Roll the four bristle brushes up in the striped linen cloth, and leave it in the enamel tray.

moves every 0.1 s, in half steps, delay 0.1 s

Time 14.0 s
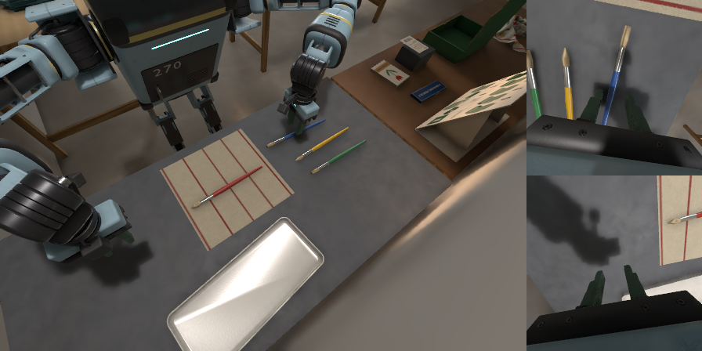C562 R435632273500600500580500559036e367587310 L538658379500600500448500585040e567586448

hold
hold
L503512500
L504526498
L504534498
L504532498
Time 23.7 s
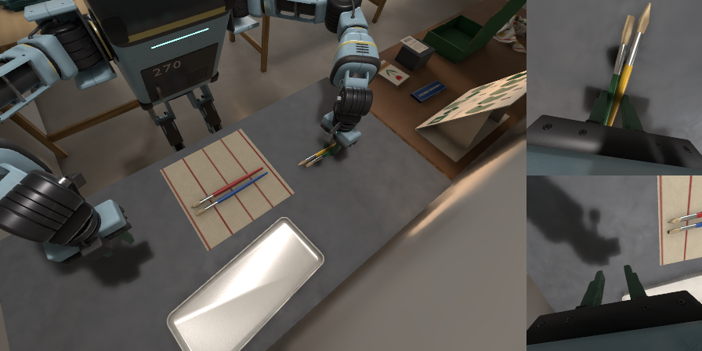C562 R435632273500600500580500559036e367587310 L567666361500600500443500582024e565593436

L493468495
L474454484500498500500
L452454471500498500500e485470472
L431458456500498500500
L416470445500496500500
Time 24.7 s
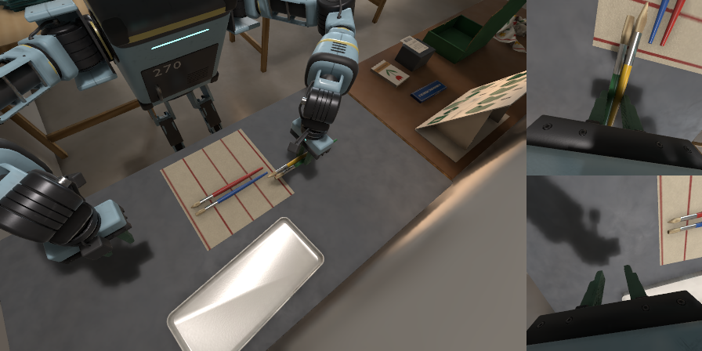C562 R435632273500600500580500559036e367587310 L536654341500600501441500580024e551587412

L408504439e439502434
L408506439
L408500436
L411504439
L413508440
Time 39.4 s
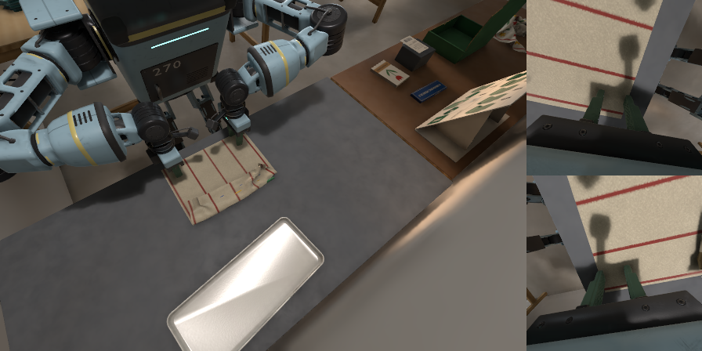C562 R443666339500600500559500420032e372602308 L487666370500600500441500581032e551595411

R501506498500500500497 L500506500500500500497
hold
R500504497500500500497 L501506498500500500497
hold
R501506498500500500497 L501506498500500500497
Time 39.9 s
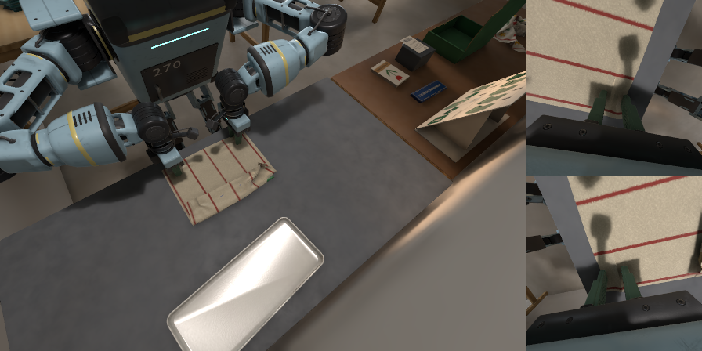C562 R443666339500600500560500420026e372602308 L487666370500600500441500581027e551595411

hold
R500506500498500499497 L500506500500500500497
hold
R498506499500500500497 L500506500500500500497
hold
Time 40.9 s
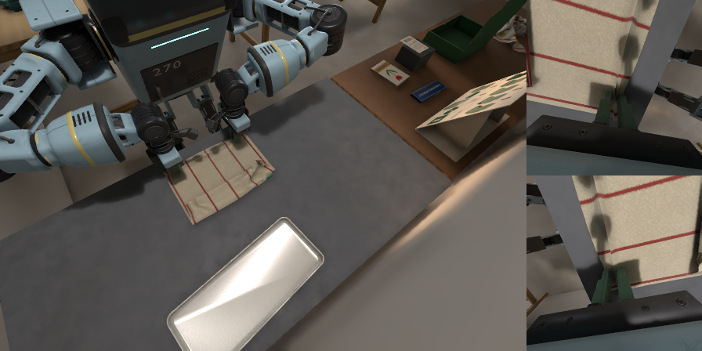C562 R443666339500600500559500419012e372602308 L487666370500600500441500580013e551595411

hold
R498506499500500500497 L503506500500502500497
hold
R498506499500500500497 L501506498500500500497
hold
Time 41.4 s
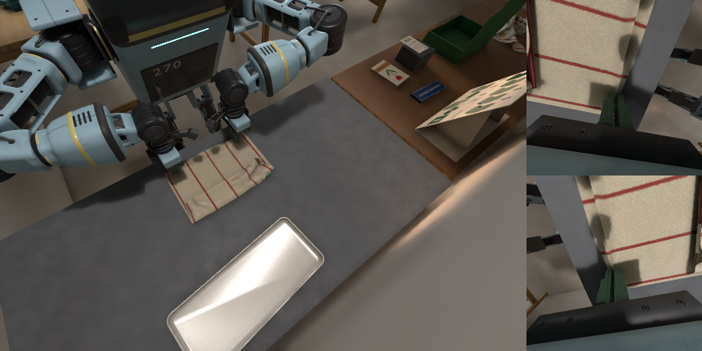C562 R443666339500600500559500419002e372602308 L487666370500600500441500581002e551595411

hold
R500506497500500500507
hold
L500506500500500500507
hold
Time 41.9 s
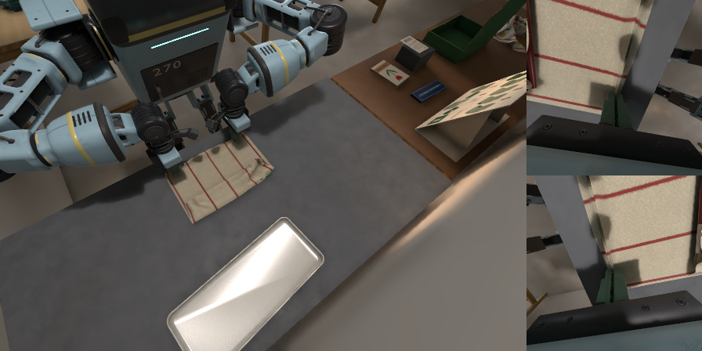C562 R443666339501600500559500419002e372602308 L487666370500600500441500581002e551595411

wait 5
R503492495 L503492495
R507474490 L509476491
R512452484 L513454485
R515438479499500502500 L517438480
R522434469 L522434469501500498500
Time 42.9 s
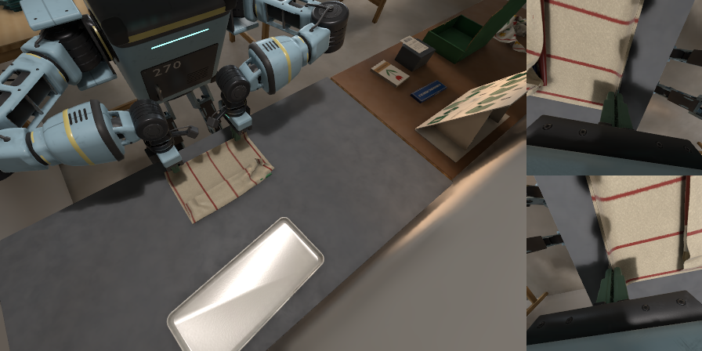C562 R444659336500600500559500419002e373598308 L489659368500600500441500581002e551591412

R529436459 L529436459
R535440451 L536440450
R540446445e527472500 L542446444
R547458438e534474500 L547458438
R549472432500500500500 L550472433
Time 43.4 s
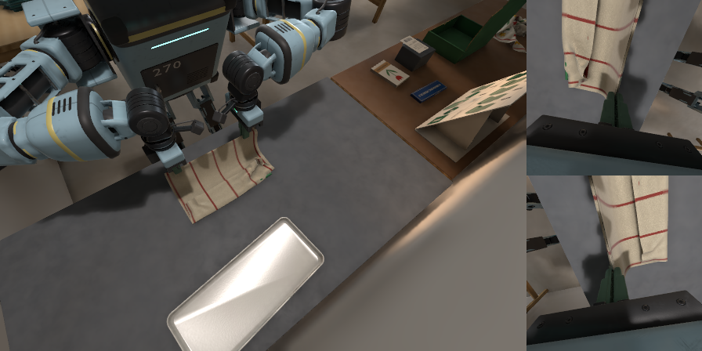C562 R454643324499600500559500419002e379591307 L499643355500600500441500581002e550585411

R551484428 L551486428500500500500
R550500430502500501500 L550500430502500501500
R548514433503500502500 L549514434502500501500
R544526438503500502500 L547526438503500502500
R541534443503500502500 L543534443503500502500
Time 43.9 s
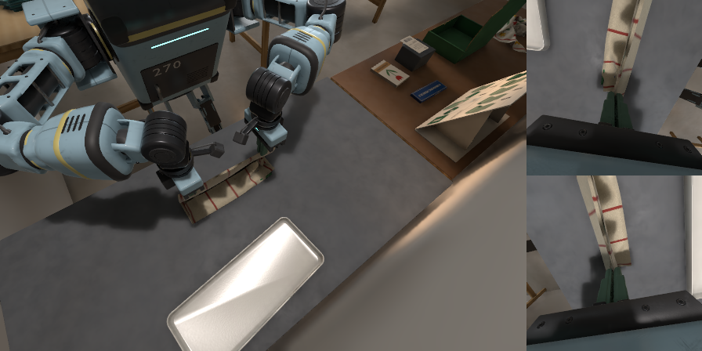C562 R467641306498600502559503419002e392592307 L512642337498600502441497581002e544588405

R536538447505500503500 L538538446503500502500
R530542455505500503500 L533542454503500502500
R527544463502500504500 L527544463504500501500
R523544467502500504500 L526544467504500501500
R521544471503500502500 L524544470503500502500
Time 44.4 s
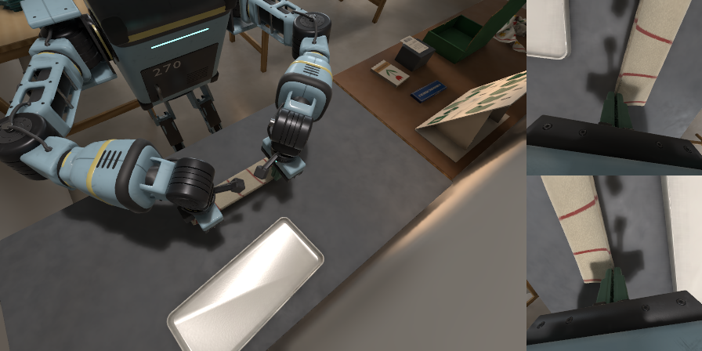C562 R476652293495600506559508420002e405598309 L521652325495600507441492581002e535596396

R516544474 L519546477
R511544481 L513544482
R508534489 L509536487
R506524492 L507526493
R502512494 L504512498
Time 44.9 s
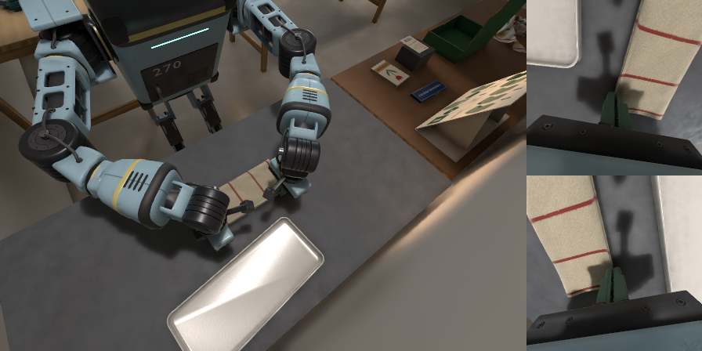C562 R480662288494600508559510420002e411603311 L525662319494599508441490580002e528602392

L503504500
hold
hold
hold
R500500500500500503518 L500500500501500498518
hold
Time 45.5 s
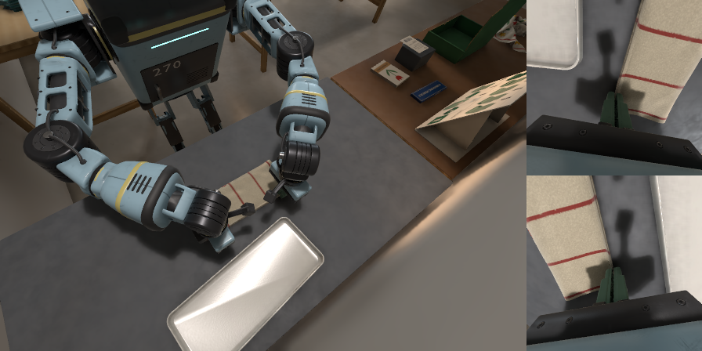C562 R480663288494600508559510420003e411603311 L525663319494600508441490580002e528602391

R500500500500500500500
hold
hold
hold
R502498501 L500498500
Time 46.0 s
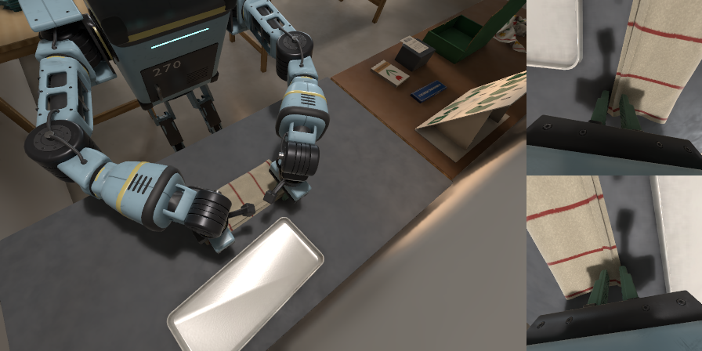C562 R480663288494599508559510420020e411603311 L525663319495600508441490580020e528602391

R502486501 L500486500
R502472501498500499540 L503470502498500499515
R502464511497500498540 L509456519
R504462525495500497540 L516450539497500498500
R507472545493500495540 L526456563496500499500e583460562
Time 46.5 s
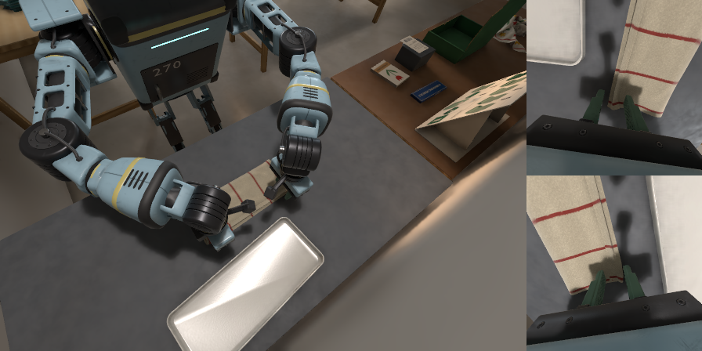C562 R480657289495600506559508420047e409599310 L526656322496600507441492581035e535597396

R508486557493500495540e479484495 L533464580496500499500e590464577
R506494563495500497526 L535468589497500498500
R508494565495500497500 L535466589497500498500
R511500560495500497500 L535468589
R515504558 L535468589498500499500
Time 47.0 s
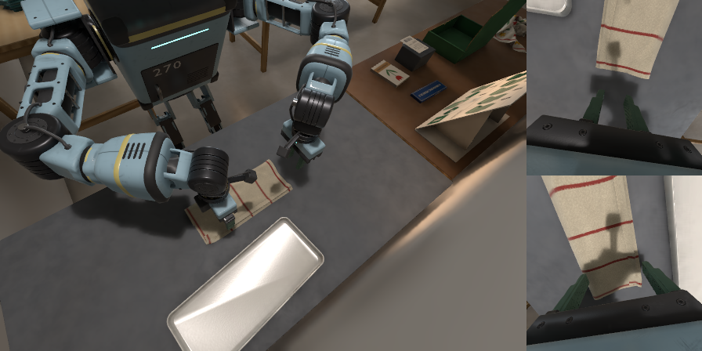C562 R482654305499600500559501419095e406597309 L535647343498600503441497581035e556589419

R519510556 L536468587497500498500
R521514550 L534470583
R518514537500500500500 L526476567498500499500
R511510525 L518484547
R505506513 L510492524
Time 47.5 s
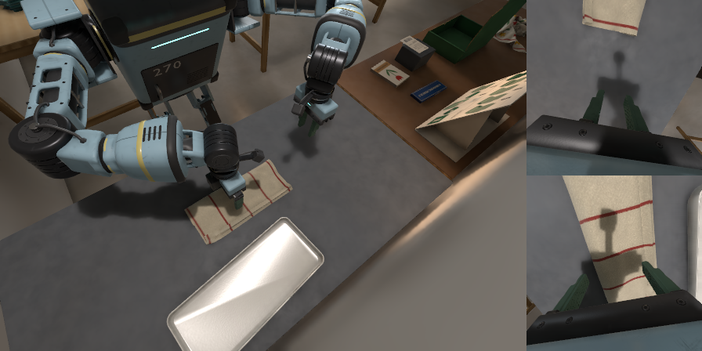C562 R487657318499600499559500419095e410598311 L543639364500600500441500581035e565587438

hold
hold
hold
R500508500
R500520500
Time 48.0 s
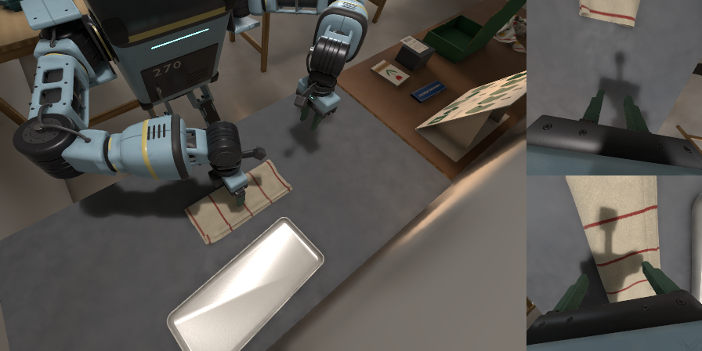C562 R487657319499600500559500419095e411599311 L543638366500600500441500581035e565587439

R498532499
R498536499
R500530500
R500522500
hold
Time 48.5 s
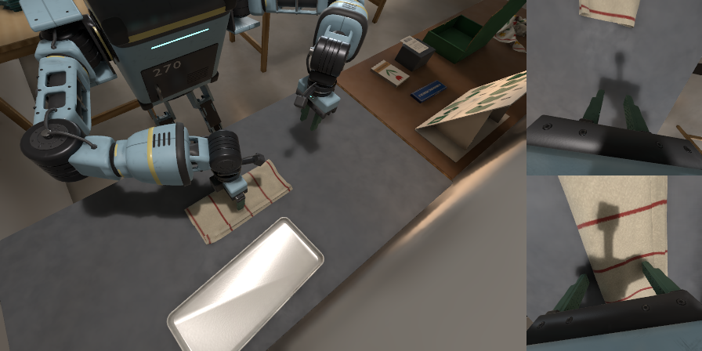C562 R487665319499600500559500419095e411603311 L543639366500600500441500581035e565587439

hold
R500500500
R500500500500500500460
R500500500500500500460
R500500500500500500460
R500500500500500500460
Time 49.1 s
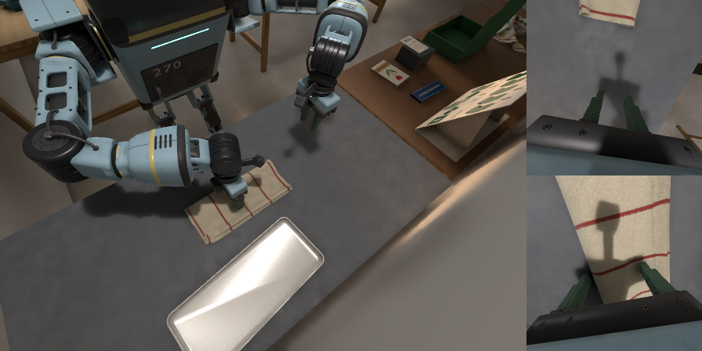C562 R487666319499600500559500419072e411603311 L543639366500600500441500581035e565587439

R500500500500500500490
R500500500500500500490
R500502500500500500490
R500500500500500500490
R500502500500500500490
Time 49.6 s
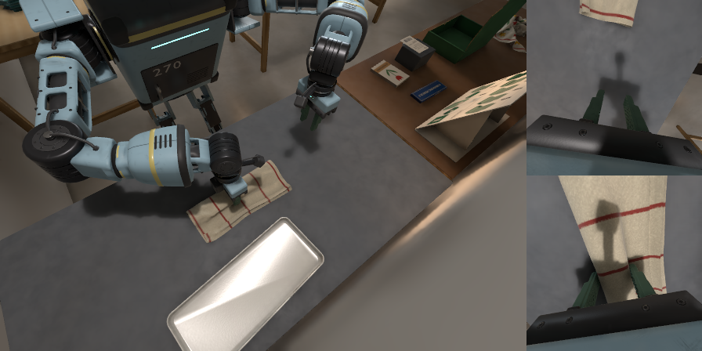C562 R487666319500600500559500419052e411603311 L543639366500600500441500581035e565587439

R500502500500500500490
R499502502500500500490
hold
R500502500
hold
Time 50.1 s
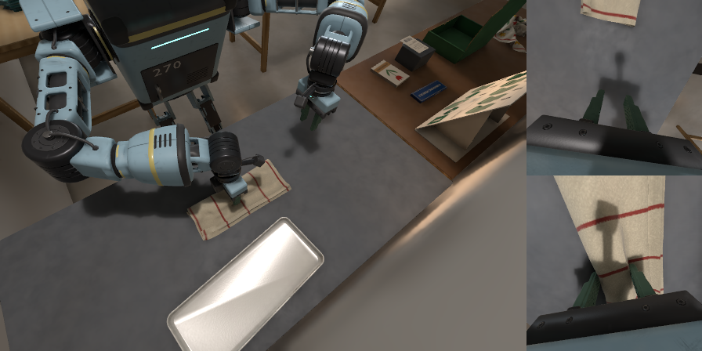C562 R487665319500600499559500419052e410603311 L543639366500600500441500581035e565587439

hold
hold
hold
hold
hold
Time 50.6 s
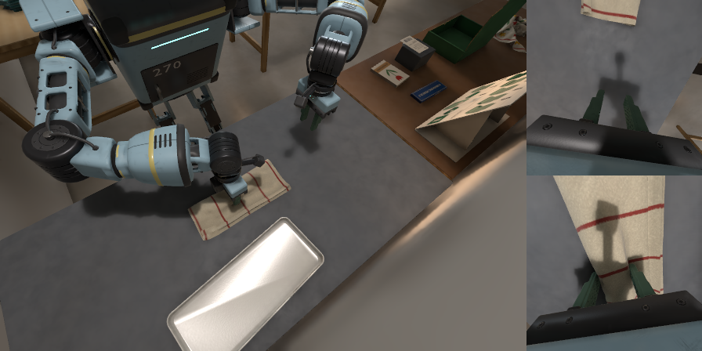C562 R487665319500600499559500419052e411603311 L543639366500600500441500581035e565587439

hold
R500502500500500500505
hold
hold
R500502500500500500505
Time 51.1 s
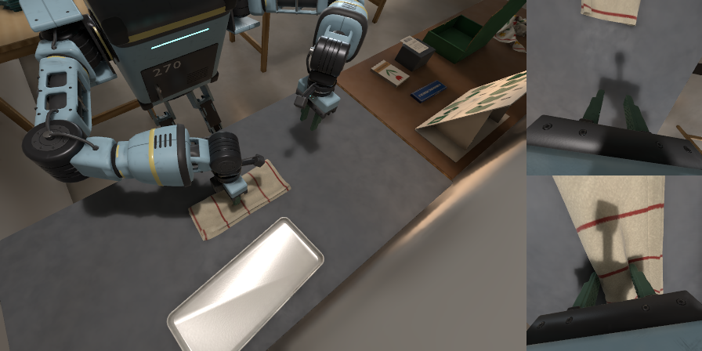C562 R487666319500600499559500419052e411603311 L543639366500600500441500581035e565587439

hold
hold
hold
hold
hold
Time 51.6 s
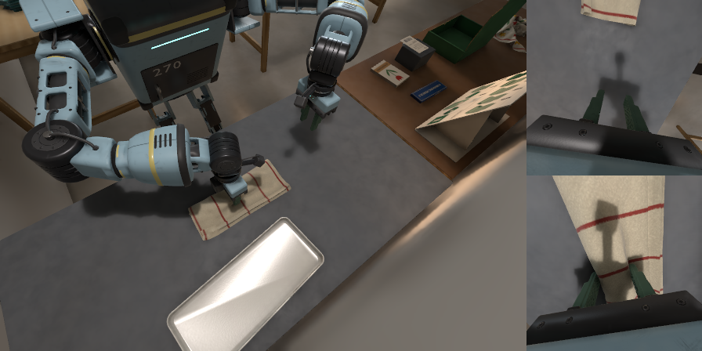C562 R487666319500600499559499419052e411603311 L543639366500600500441500581035e565587439

hold
hold
hold
hold
hold
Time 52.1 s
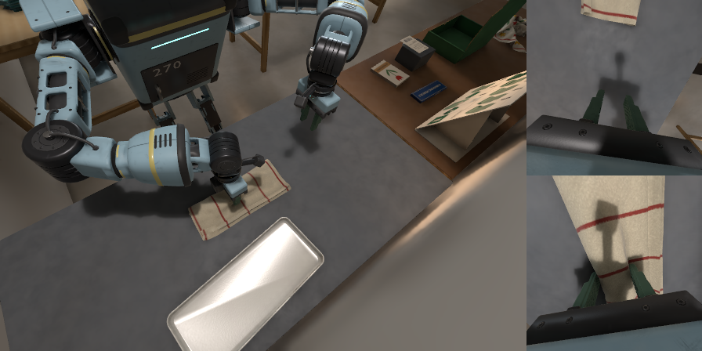C562 R487666319500600499559499419052e411603311 L543639366500600500441500581035e565587439

hold
R500500500502500501505
hold
R500500500500500500505
hold
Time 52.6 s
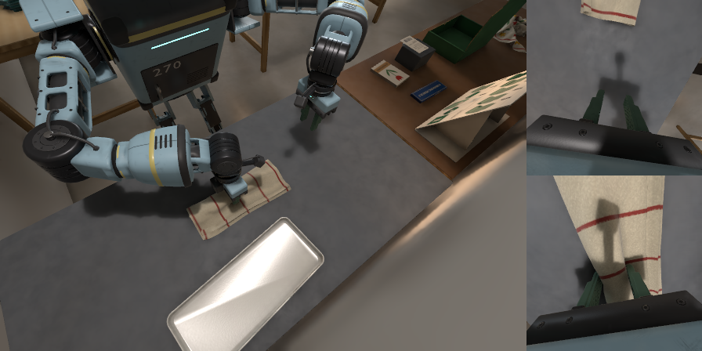C562 R487666319499600500559500419041e411603311 L543639366500600500441500581035e565587439

R500500500500500500505
R500500500500500500505
R500500500500500500505
R500500500500500500505
R500500500500500500505
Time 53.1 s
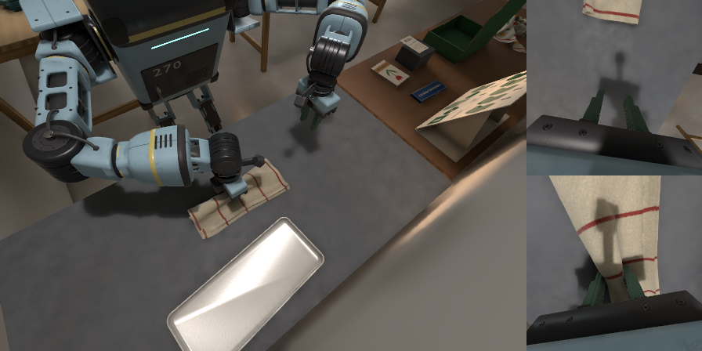C562 R487666319499600500559500419030e411603311 L543639366500600500441500581035e565587439

R500500500500500500505
hold
R500502500500500500505
hold
hold
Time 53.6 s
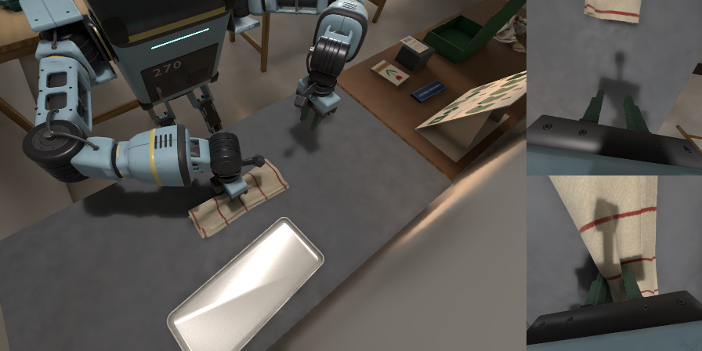C562 R487666319499600500559500419028e411603311 L543639366500600500441500581035e565587439

hold
hold
hold
hold
hold
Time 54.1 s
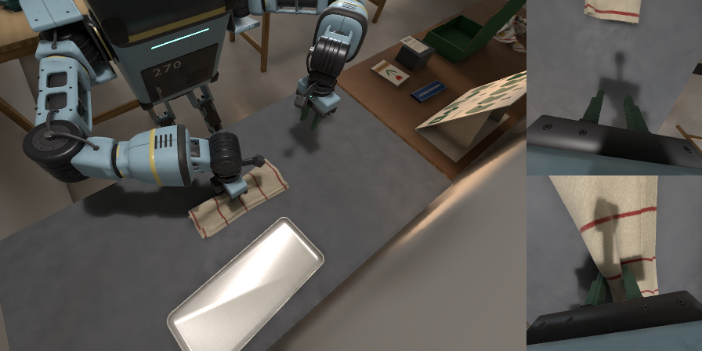C562 R487666319499600500559500419028e411603311 L543639366500600500441500581035e565587439

hold
hold
R500496500501500498530
R500494500501500498503
hold
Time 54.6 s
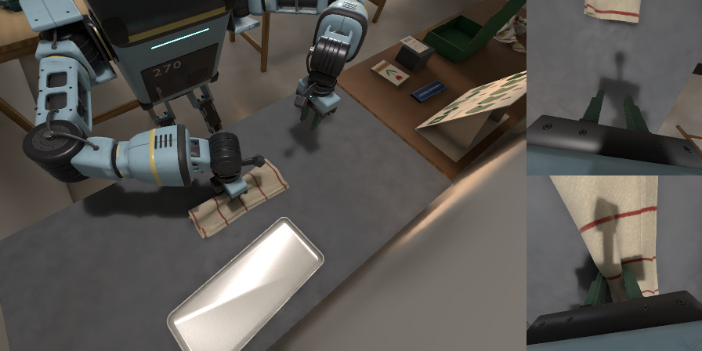C562 R487665319500600500559500419038e410603311 L543639366500600500441500581035e565587439

R502498501
hold
hold
R500502500
R500506500
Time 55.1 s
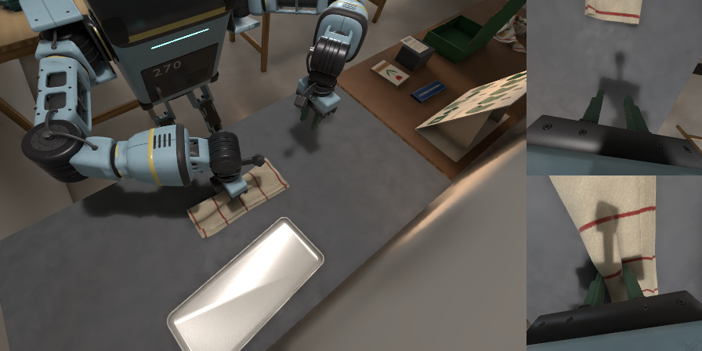C562 R487665319500600500559500419031e410603311 L543639366500600500441500581035e565587439

R500508500
R500508500
hold
hold
R498502499
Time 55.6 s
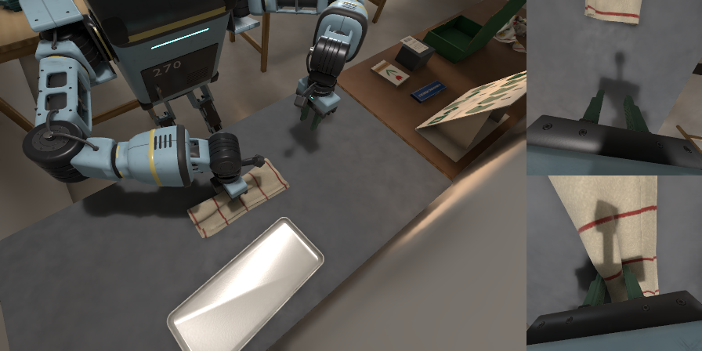C562 R487666319500600500559500419031e410603311 L543638366500600500441500581035e565587439

R498500499
hold
R500500500
hold
hold
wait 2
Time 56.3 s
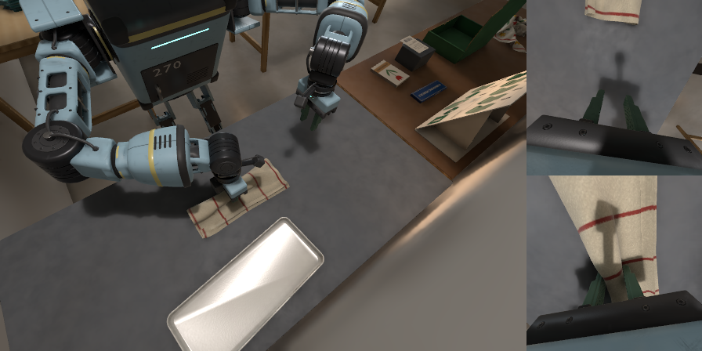C562 R487666319500600500559500419031e410603311 L543639366500600500441500581035e565587439

R500500500500500500496
hold
R500500500500500500496
hold
R500500500500500500496
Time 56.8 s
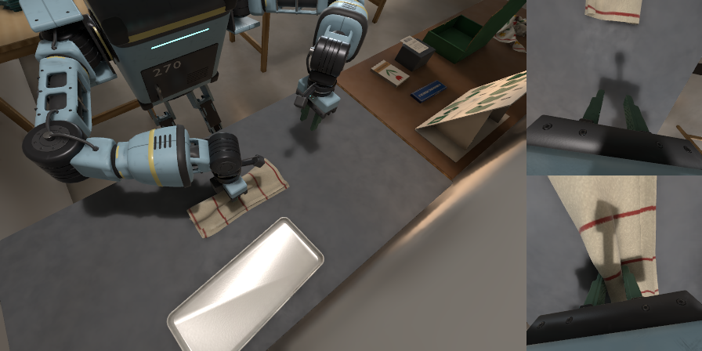C562 R487666319500600500559500419028e410603311 L543639366500600500441500581035e565587439

hold
R500500500500500500505
hold
hold
hold
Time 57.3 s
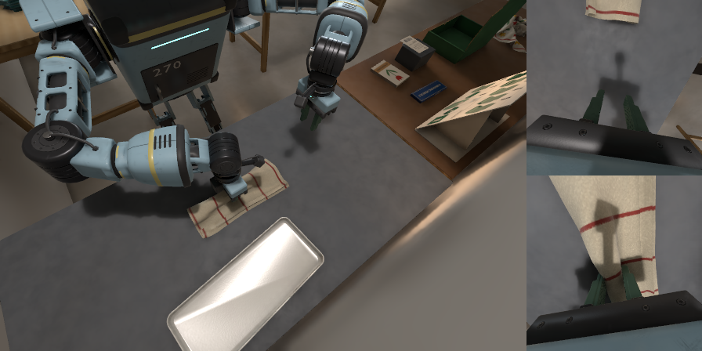C562 R487666319500600500559500419027e410603311 L543639366500600500441500581035e565587439

hold
hold
R500496500
R500492500
R501482498
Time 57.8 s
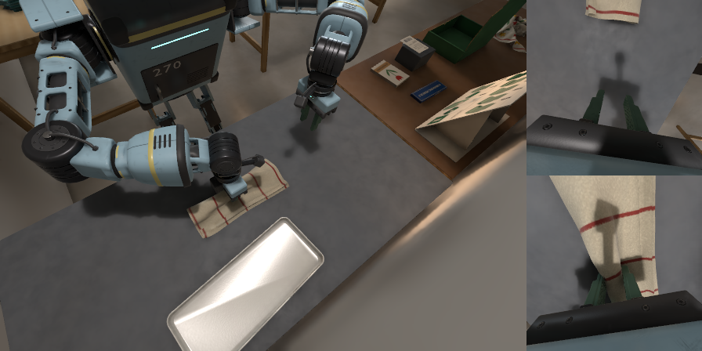C562 R487665319500600500559500419027e410603311 L543639366500600500441500581035e565587439

R500474497498500499500
R498458489495500497500e490468497
R496446482492500494500e483466496
R494440474490500493500e481466496
R491444464490498493500
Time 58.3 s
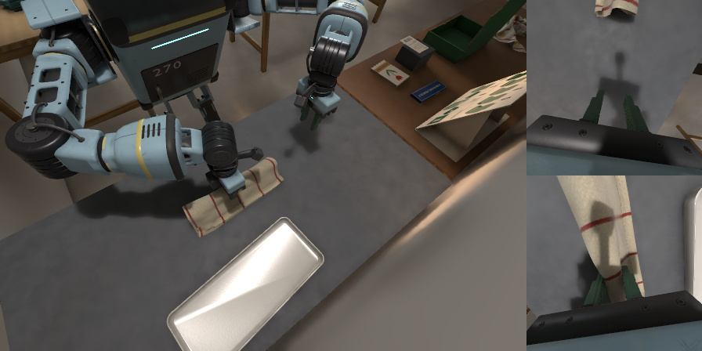C562 R486654315504600495559494420027e407596310 L543639366500600500441500581035e565587439

R490452446489496492500
R485468428487496491500
R484476415485494490500
R483480407485492490500
R483482407487492488500
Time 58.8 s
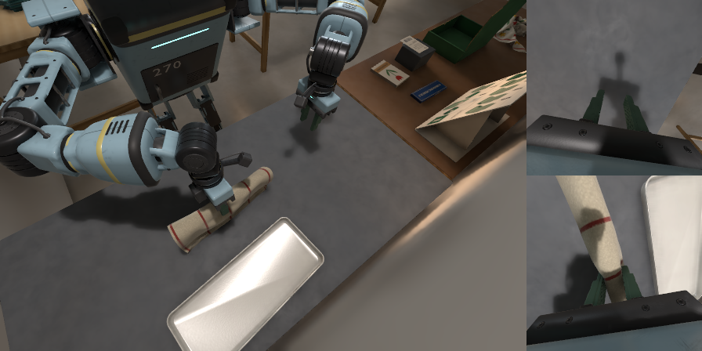C562 R483645296513598483562479424027e398592308 L543639366500600500441500581035e565587439

R482484411487492488500
R486486426487494491500
R490490446490496493500
R495494472
hold
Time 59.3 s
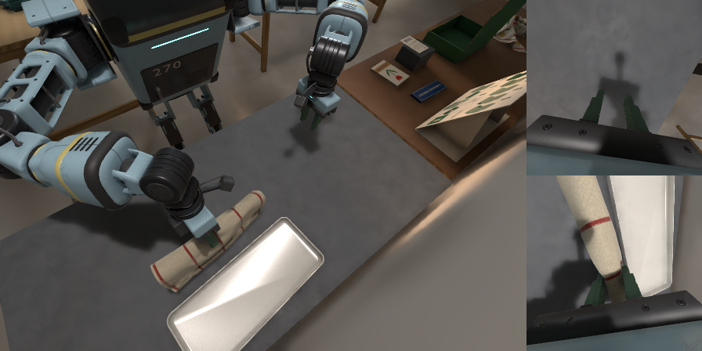C562 R480642278521595476563468430027e392593307 L543639366500600500441500581035e565587439

hold
hold
hold
hold
hold
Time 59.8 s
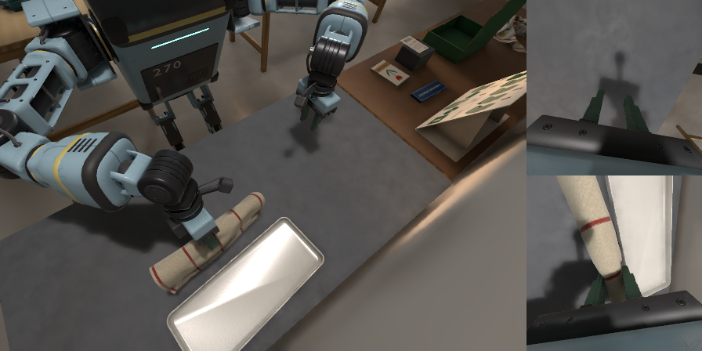C562 R480642279521595476563468430027e392593307 L543639366500600500441500581035e565587439

hold
hold
hold
hold
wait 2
R512500487497500498500
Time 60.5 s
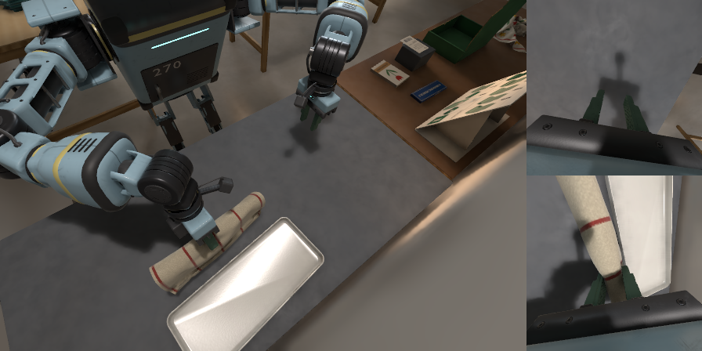C562 R480642279521595476563468430027e392593307 L543639366500600500441500581035e565587439

R528498471492500494500
R543498454490502490500
R552500444487502488500
R553506440485502487500
R550514444485502487500
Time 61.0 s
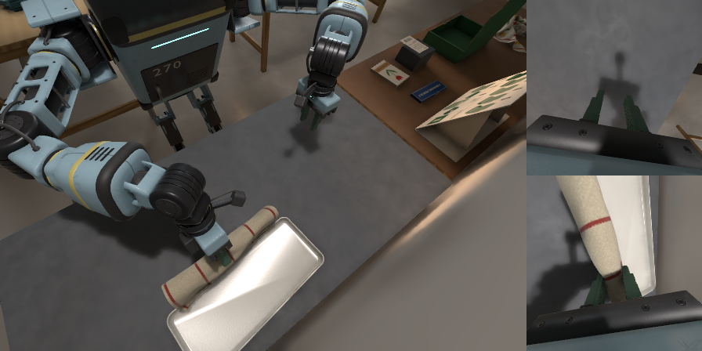C562 R491642267529590467560456433027e402595309 L543639366500600500441500581035e565587439

R543522450487500488500
R538528454487500491500
R533530460487500491500
R530534465490500490500
R523534472490500490500
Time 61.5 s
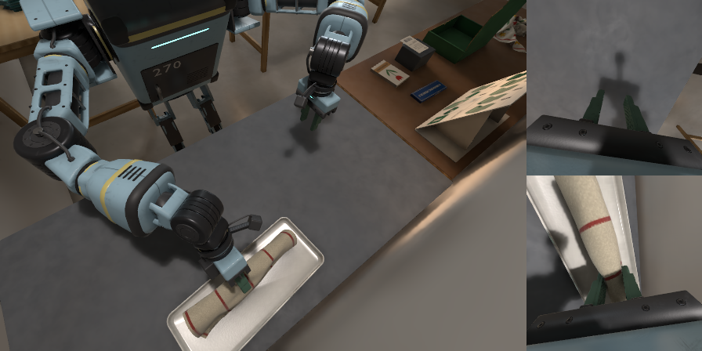C562 R501649255536583458555444438027e411601311 L543639366500600500441500581035e565587439

R517534480488500489500
R508534489487500491500
R503532495487500491500
R502526497490500490500
R501520498493500493500
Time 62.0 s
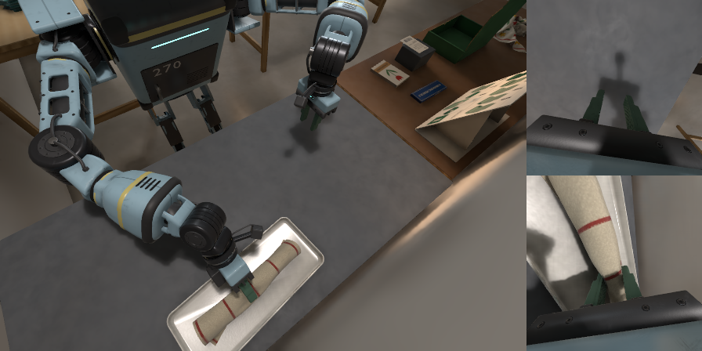C562 R504658252544574450549433444027e409607311 L543639366500600500441500581035e565587439

R501510498
R500504500
hold
hold
hold
R500500500500500500514
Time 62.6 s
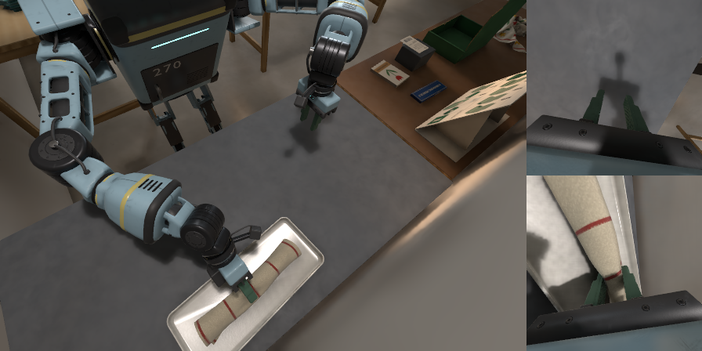C562 R504659252545573449548432445027e409608311 L543639366500600500441500581035e565587439

hold
hold
hold
R499498502
R494490505e491486496
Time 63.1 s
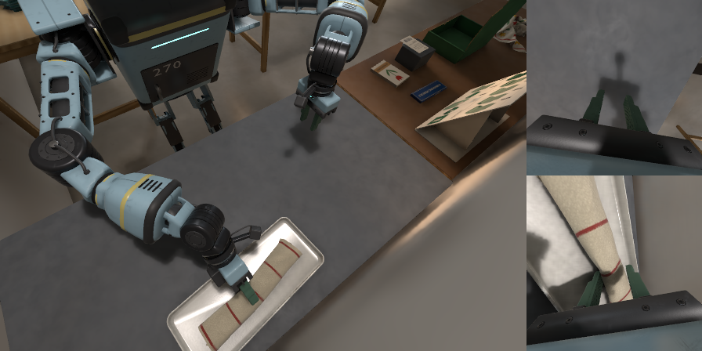C562 R504659252545573449548432445041e409608311 L543639366500600500441500581035e565587439

R487480511
R480468520
R473460530
R460452535505500503500
R447448540509500509500
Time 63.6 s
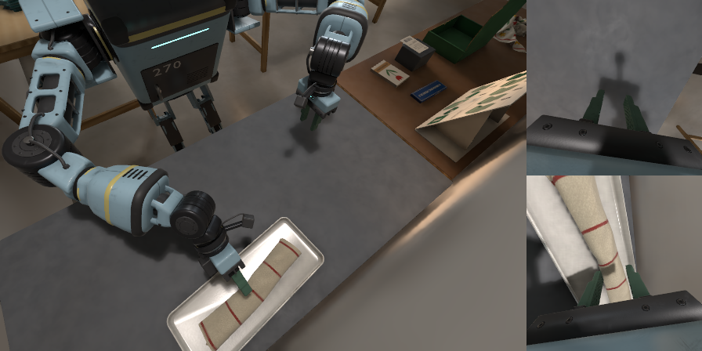C562 R497650258544574449549433444041e399602308 L543639366500600500441500581035e565587439

R433446546512500511500
R421442552515500513500
R416440553520500514500
R418442552520500514500
R433454543515500513500e452468505
